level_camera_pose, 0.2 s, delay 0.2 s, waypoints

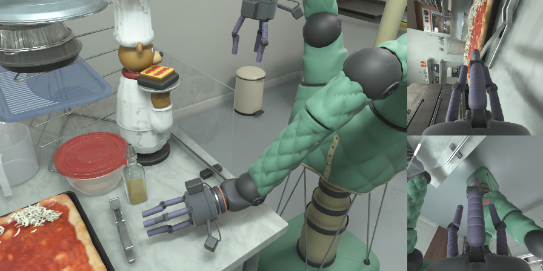R 121 298 828, -10 100 2, -46 -6 89, 66. L -115 570 500, -94 14 -30, -10 74 66, 36. Camera 639, 0 56 83, 100 -1 0
R530575457490600502454494589066 L471642375406514470490574566036

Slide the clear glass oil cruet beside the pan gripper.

L472639382406533490517571569036
